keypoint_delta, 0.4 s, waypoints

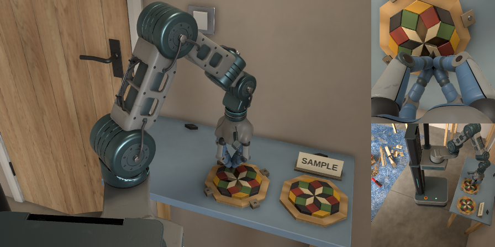R 128 758 871, -1 100 0, -66 0 75, 6, tips 0 -12 157, 12 0 157, 0 13 157, -13 0 156. Base. Camera 1626, -1 58 81, 100 1 0

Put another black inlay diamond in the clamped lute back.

R517504496497500506503500494t500513493i480500488m500481489r518500489 B500500500
